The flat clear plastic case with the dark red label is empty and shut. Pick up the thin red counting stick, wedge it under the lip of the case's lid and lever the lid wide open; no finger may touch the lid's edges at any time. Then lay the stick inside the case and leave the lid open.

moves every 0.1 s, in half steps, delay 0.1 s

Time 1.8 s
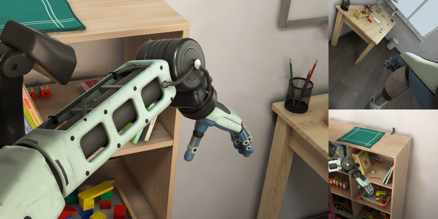C531 R531635446500600500592500540080t513490603i518589604m503590605r489590602l476588586e456611347

hold
R498498499m500499500
Ri498500500m500484499r500491501l500498501
Ri496500500m500463488r500464495l502480506
Ri496500500m501453468r502446473l505455497
Ri497500500m502464463r502456456l506448473
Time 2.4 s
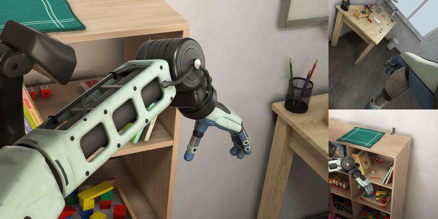C531 R531635446500600500592500540073t513490603i515589604m503563600r489566602l477576590e455611347

Rm502483472l504466460
hold
Rm500498494l500500487
Rt500501500m500500496r500500495l500501495
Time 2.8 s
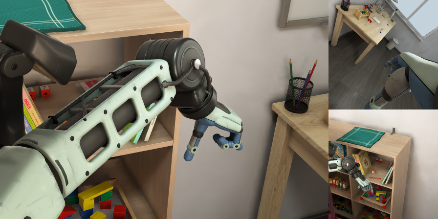C531 R531635446500600500592500540060t513489603i513589604m505536566r491533560l482532553e455611347

R495502504500490500500t500508501i500492501
R490506507500476500500t500511498i500489497
R486510512500466500500t500514492i500487491
R482512517500464500500t500513487i500488487
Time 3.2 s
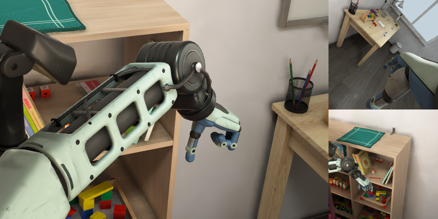C531 R530636447500600500586500550046t513499603i513578603m505537562r491533555l482533550e458610344

R480514520500464500500t500510489i500490490
R477514523500464500500t500510493i500490495
R475516526500464500500t501510497i501490498
R473518529502464501500t501511499i501488500
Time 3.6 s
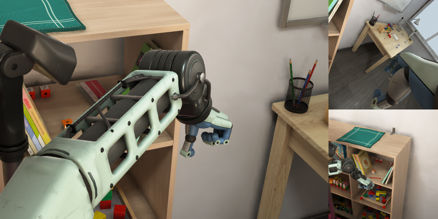C531 R526640452501600499570500572025t513513591i513565592m505537562r491533555l482533550e466607338

R470520533502462501500t501510500i500495500
R469520534500462500500i501495500
R467520537500464500500i500497500
R465520539500464500500t500497500i501496499
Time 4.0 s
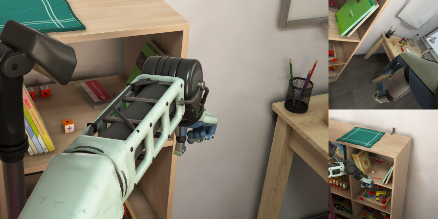C531 R519644459501600499547500588010t514524591i514556592m505537562r491533555l482533550e477603336

R464522541502464501500t500501497i502490496m500500498r500501498l501500499
R463524545502464501500t500501500i500499500m499500500r500501500l501500500
R461526545500464500500t501506498i501495498m500500499r500500499l500500499
R459526547500464500500t500501501i499504502m500500501r500500501l500500501
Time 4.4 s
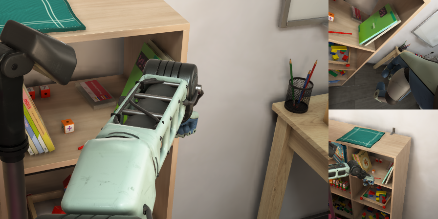C531 R512649469500600500522500598006t514524590i515550590m505536561r491534555l482533549e489598339

R458526549502464501500
R458526551502462501500i499504502
R458526551500462500500
R458528551500464500500
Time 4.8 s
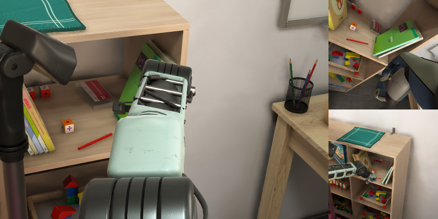C531 R503655480500600500493500600007t514525590i515553592m505537562r491534555l482533550e501594349

R456528552500464500500
R454528553500464500500
R453530555500464500500
R451530561502464501500
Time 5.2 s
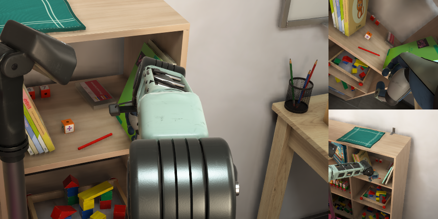C531 R494661491501600500467501594007t514525590i515554592m505537562r491534555l482533550e511592364

R446534564500464503500
R441536571499464502500
R442538574500466500500
R439538577502466501500
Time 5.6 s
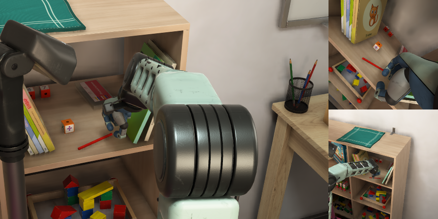C531 R482669506500600499443501582007t514525590i515554592m505537562r491534555l482533550e518593385

R455528556502474501500
R479512524
hold
hold
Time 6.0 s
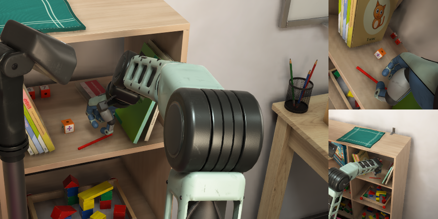C531 R474674515500600500431500573007t514525590i515554592m505537562r491534555l482533550e523597403

hold
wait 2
R500496497
hold
hold
